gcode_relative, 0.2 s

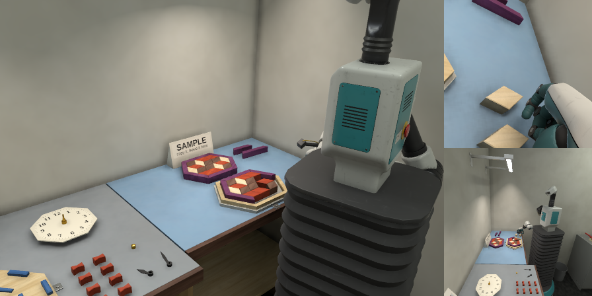R 237 -330 44, 0 1 -100, 69 -72 0, 29, tips 16 16 107, 16 78 107, 7 44 74, -10 40 66, -21 39 59. Base. Camera -268 973 730, 53 -75 -39, -81 -59 2

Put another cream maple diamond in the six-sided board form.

G91 G1 X-0.3 Y0.6 Z-10.1 A-0.5 B0.4 C0.4 S29.3
